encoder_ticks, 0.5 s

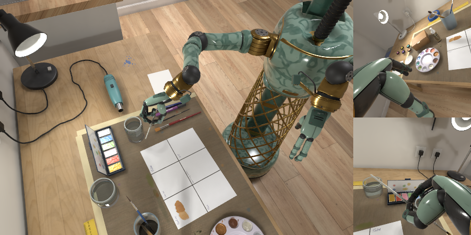R joints 99 68 94 86 47 77 -70, 510 -433 926, 57 6 -82, 17 -98 5, 0, tips 15 30 90, 16 43 92, 6 38 54. L joints 150 -6 45 70 -47 -59 55, 455 -17 1001, 0 0 -100, -100 0 0, 81, tips 13 10 103, 18 -89 104, 3 -89 105. Torso joints 557. Camera 853 -223 1571, -51 -18 -84, -36 93 2
3176,2823,3118,3026,2585,2927,1246,0,15,30,90,16,43,92,6,38,54,3751,1976,2563,2849,1516,1376,2673,81,13,10,103,18,-89,104,3,-89,105,557

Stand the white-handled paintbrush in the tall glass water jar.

3156,2949,3137,3088,2522,2747,1400,1,15,34,88,17,40,90,6,38,54,3750,1976,2562,2849,1515,1376,2673,81,13,10,103,18,-89,104,3,-89,105,557
